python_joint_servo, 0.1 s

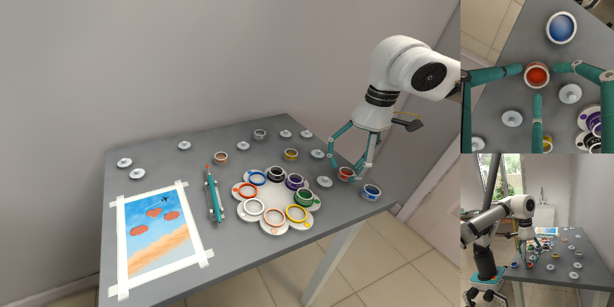R joints 137 71 -84 130 113 -106 -28, 535 -305 30, 0 0 -100, -1 100 0, 53, tips 0 -33 200, 29 17 200, -29 17 200. Torso joints 74. Base. Camera 244 174 441, 72 -31 -62, -39 -92 1
arm.servo_j([2.393, 1.240, -1.467, 2.263, 1.971, -1.845, -0.496])
arm.gripper.move(0.053)
arm.move_thumb(0.000, -0.033, 0.200)
arm.move_index(0.029, 0.017, 0.200)
arm.move_middle(-0.029, 0.017, 0.200)
torso.move(0.074)
base.move(0.000, 0.000, 0.000)

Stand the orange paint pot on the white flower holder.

arm.servo_j([2.377, 1.248, -1.472, 2.276, 1.955, -1.833, -0.497])
arm.gripper.move(0.040)
arm.move_thumb(0.000, -0.027, 0.200)
arm.move_index(0.024, 0.014, 0.199)
arm.move_middle(-0.023, 0.013, 0.200)
